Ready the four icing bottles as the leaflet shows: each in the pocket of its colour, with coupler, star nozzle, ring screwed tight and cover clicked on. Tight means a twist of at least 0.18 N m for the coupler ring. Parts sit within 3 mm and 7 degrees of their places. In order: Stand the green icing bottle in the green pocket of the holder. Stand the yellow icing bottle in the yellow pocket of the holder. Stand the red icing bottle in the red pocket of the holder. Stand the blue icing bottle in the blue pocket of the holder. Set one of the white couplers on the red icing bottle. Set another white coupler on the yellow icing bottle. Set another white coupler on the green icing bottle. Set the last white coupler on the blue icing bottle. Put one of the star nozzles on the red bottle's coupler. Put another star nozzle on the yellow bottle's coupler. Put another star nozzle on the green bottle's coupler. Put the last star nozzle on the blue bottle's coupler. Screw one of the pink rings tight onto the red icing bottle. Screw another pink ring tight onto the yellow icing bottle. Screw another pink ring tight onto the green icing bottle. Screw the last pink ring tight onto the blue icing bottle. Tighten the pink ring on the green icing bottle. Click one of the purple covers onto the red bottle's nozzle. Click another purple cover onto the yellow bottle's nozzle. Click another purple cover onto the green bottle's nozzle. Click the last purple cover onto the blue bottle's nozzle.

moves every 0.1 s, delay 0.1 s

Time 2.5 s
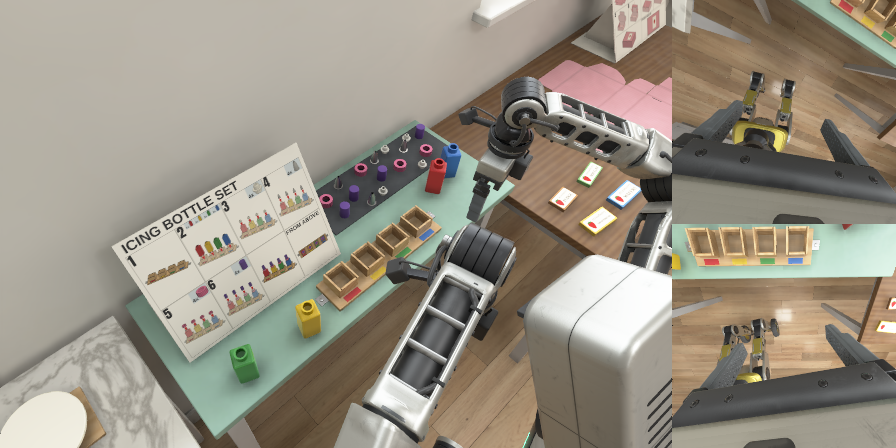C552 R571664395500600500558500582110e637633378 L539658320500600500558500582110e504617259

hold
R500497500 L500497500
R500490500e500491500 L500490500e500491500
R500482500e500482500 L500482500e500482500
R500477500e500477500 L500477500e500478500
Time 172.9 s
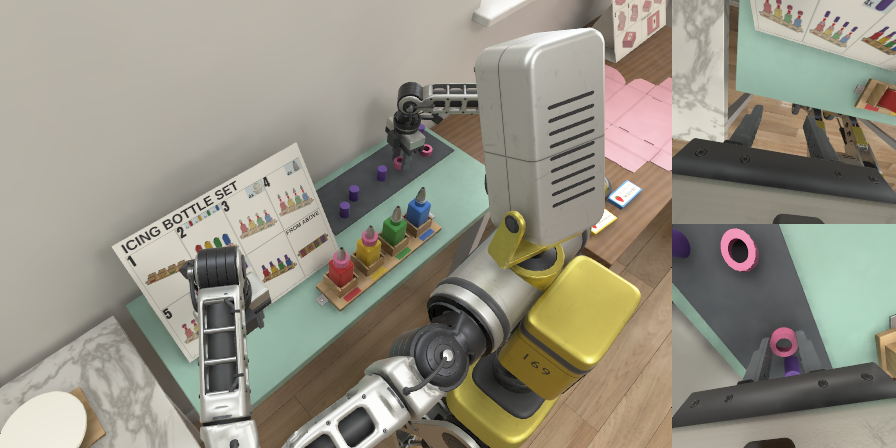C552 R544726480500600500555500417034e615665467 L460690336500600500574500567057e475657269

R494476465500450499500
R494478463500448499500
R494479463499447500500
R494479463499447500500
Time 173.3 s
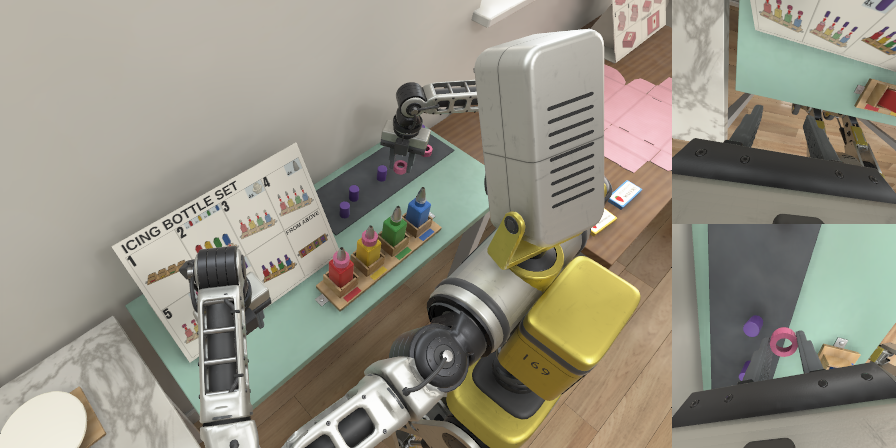C552 R542716464500600501597500476034e614661468 L460690336500600500574500567057e475657269

R494478463500447500500
R493479463500447500500
R493479463499448499500e482490499
R494479463500448499500e480488498
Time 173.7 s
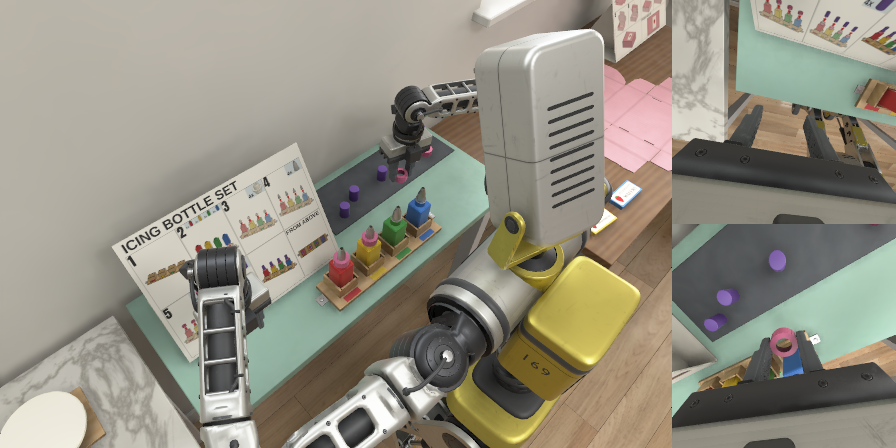C552 R539707448500600500585500553034e610658467 L460690336500600500574500567057e475657269

R494479463500447500500e479488497
R494479463499447500500
R494479463499447500500
R494482462500448500500
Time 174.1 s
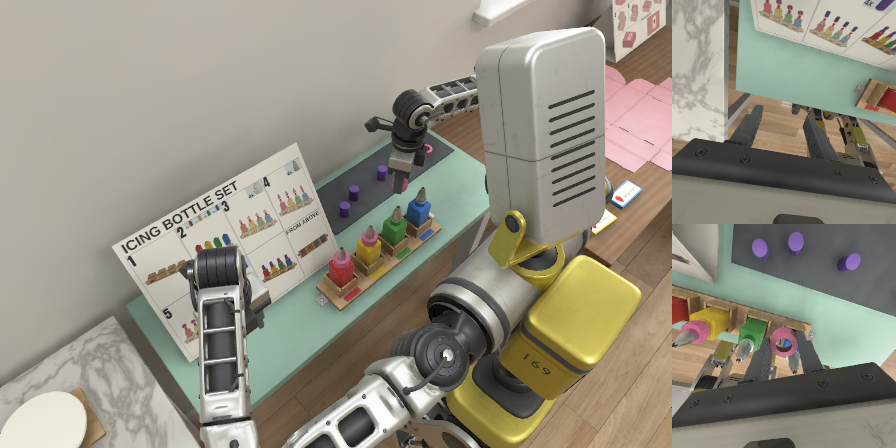C552 R537697432500600500522500598034e601653466 L460691336500600500574500567057e475657269

R493486463500452500500
R495497471500470499500
R497506481
R499507491
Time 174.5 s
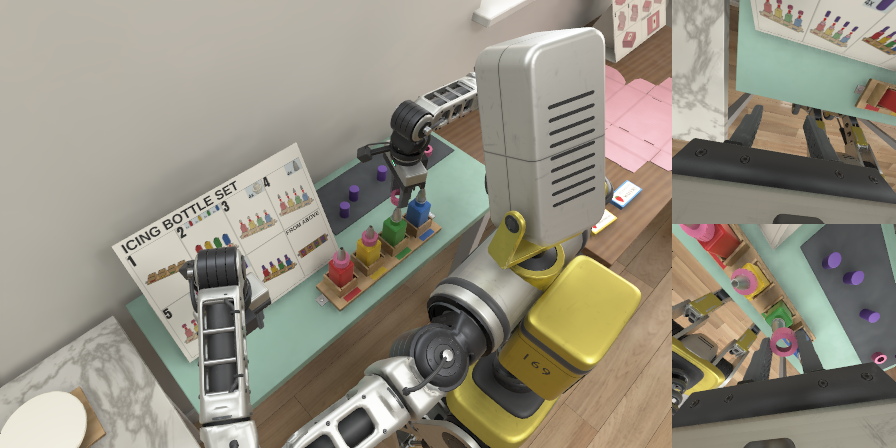C552 R535693418500600501466500594034e590651463 L460691336500600500574500567057e475657269

R499502497
hold
hold
R500507500
R501515500500499500500e502504501
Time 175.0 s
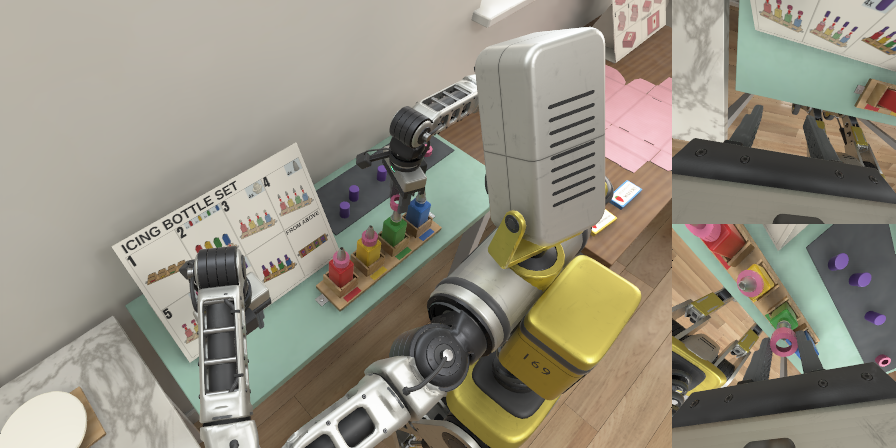C552 R534695416500600500467500594034e588652463 L460691336500600500574500567057e475657269

R501519500
R500519500
R500518500
R500515500
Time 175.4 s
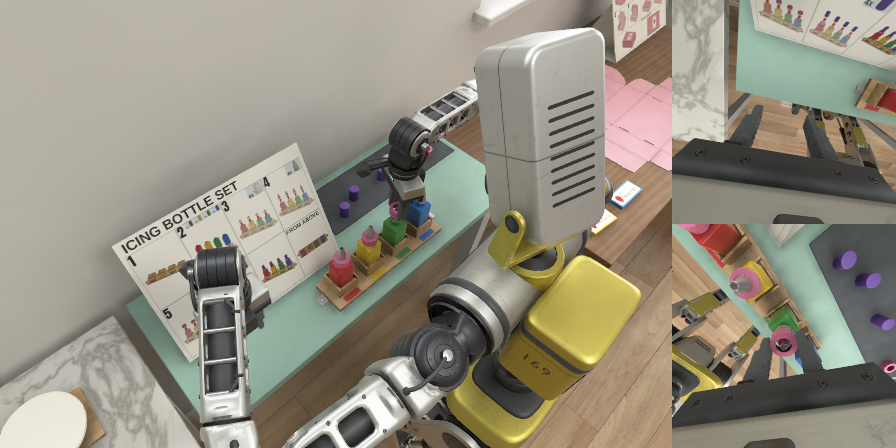C552 R535702416500600500466500594034e589654463 L460691336500600500574500567057e475657269

R500512500
R500509500500505500500
R500505500500525501500
R500505500500547500500
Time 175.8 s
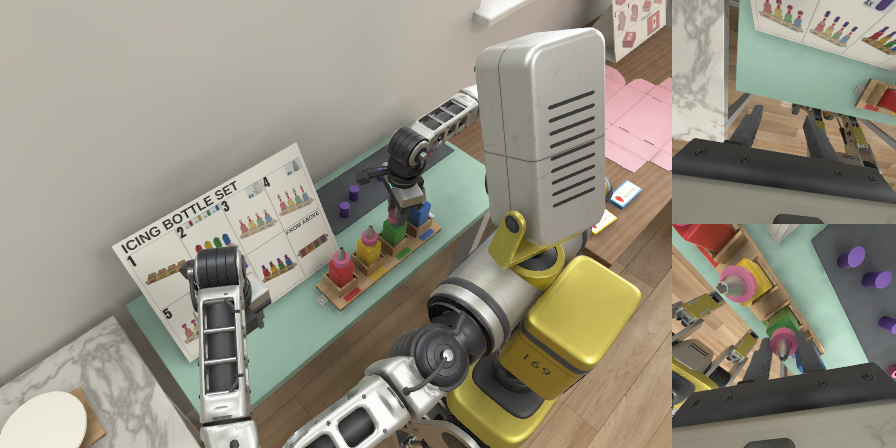C552 R535707416500600500468500595034e589657464 L460690336499600500574500567057e475657269

R500505500500558500500
R500505500500561500500
R500505501500561500500e501496500
R500505501500561500500
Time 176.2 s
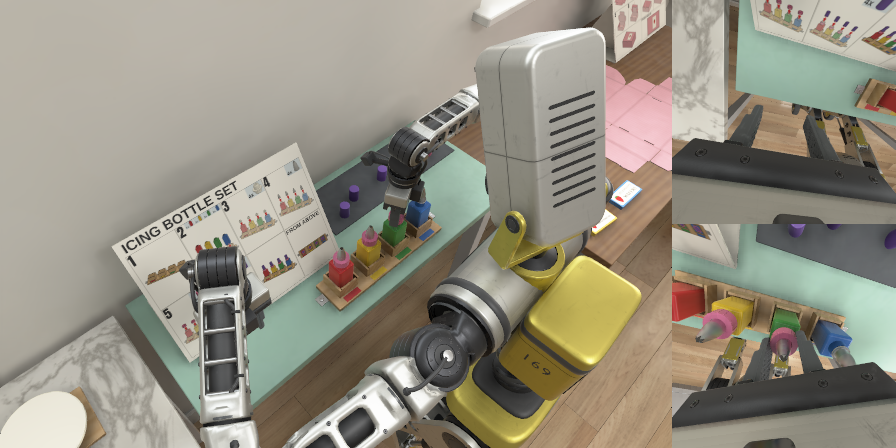C552 R535707416500600500544500590034e589657464 L460691336499600500574500567057e475657269

R500505501500561500500
R500505500500561500500
R500505500500561500500
R500505501500561500500
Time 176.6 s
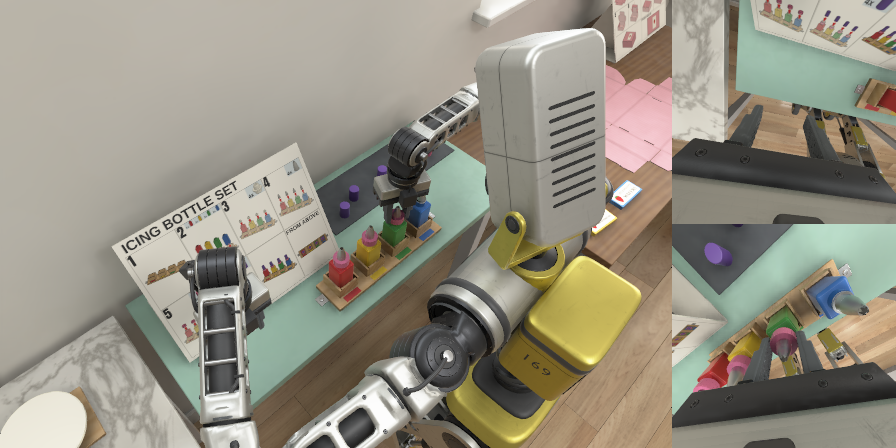C552 R535707416500600500598500522034e589655464 L460691336500600500574500567057e475657269

R500505501500561500500e501497500
R500505500500561500500e501495500
R500505500500561500500
R500505500500561500500
